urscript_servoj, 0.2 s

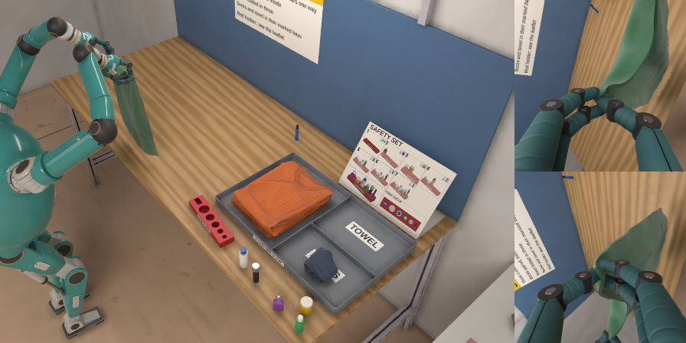R joints 135 61 -59 95 -94 94 69, 541 -87 482, 69 17 -71, -73 9 -68, 0, tips 0 -6 143, 12 7 145, -12 7 145. L joints 137 61 -60 95 -94 95 -101, 540 97 485, 69 -13 -71, -71 -28 -64, 0, tips 0 5 143, 12 -9 146, -12 0 143. Torso joints 427. Base. Camera -53 -1713 1488, 44 59 -68, 80 -60 -1
servoj([2.3647, 1.0566, -1.0276, 1.6606, -1.6383, 1.6406, 1.1995]) # right
rq_move(255) # right
set_thumb([0.000, -0.006, 0.143]) # right
set_index([0.012, 0.007, 0.145]) # right
set_middle([-0.012, 0.007, 0.145]) # right
servoj([2.3852, 1.0709, -1.0476, 1.6589, -1.6396, 1.6654, -1.7621]) # left
rq_move(255) # left
set_thumb([0.000, 0.005, 0.143]) # left
set_index([0.012, -0.009, 0.146]) # left
set_middle([-0.012, 0.000, 0.143]) # left
set_torso([0.427])
set_base([0.000, 0.000, 0.0000])

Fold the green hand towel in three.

servoj([2.3652, 1.0551, -1.0280, 1.6595, -1.6387, 1.6407, 1.1995]) # right
set_thumb([0.000, 0.009, 0.135]) # right
set_index([0.012, -0.005, 0.139]) # right
set_middle([-0.012, -0.006, 0.139]) # right
servoj([2.3845, 1.0722, -1.0473, 1.6593, -1.6394, 1.6651, -1.7628]) # left
set_thumb([0.000, -0.011, 0.134]) # left
set_index([0.012, 0.009, 0.138]) # left
set_middle([-0.012, 0.007, 0.139]) # left
set_base([-0.001, -0.004, 0.0016])
